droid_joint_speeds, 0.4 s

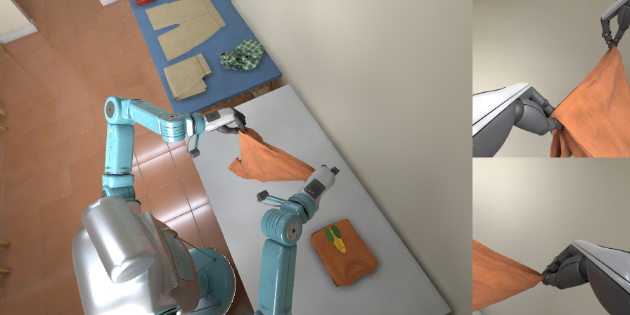R joints 127 30 -82 75 -110 58 -137, 647 -120 1407, 54 21 -82, 81 16 57, 0, tips 14 43 125, 22 49 125, 5 50 125. L joints 143 46 -97 108 70 -67 72, 542 158 1367, 52 -16 -84, -85 0 -53, 0, tips 15 -38 125, 22 -50 125, 4 -47 125. Torso joints 322. Base. Camera 374 -310 2118, 12 46 -88, 87 -47 -12

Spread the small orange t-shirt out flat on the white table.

[-0.09, -0.32, -0.12, -0.52, -0.24, -0.18, -0.02, 1.00, 0.000, 0.000, 0.000, 0.000, 0.000, 0.000, 0.000, 0.000, 0.000, 0.21, -0.51, -0.07, -0.01, -0.13, -0.50, 0.50, 1.00, 0.000, 0.000, 0.000, 0.000, 0.000, 0.000, 0.000, 0.000, 0.000, 0.000, 0.000, 0.000, 0.000]
